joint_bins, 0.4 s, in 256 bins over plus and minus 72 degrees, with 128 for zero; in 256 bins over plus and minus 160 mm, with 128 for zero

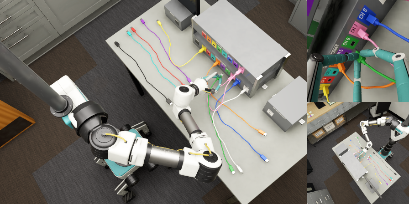R joints 72 52 -112 118 -5 -62 -77, 649 -161 62, 83 5 -55, -55 -3 -83, 6, tips 0 -4 196, 11 5 198, -11 5 198. Torso joints 396. Base. Camera 144 -611 1428, 11 38 -92, 79 -60 -15

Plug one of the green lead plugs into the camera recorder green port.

127 126 129 125 129 127 129 24 128 128 128 128 128 128 128 128 128 128 128 128 128
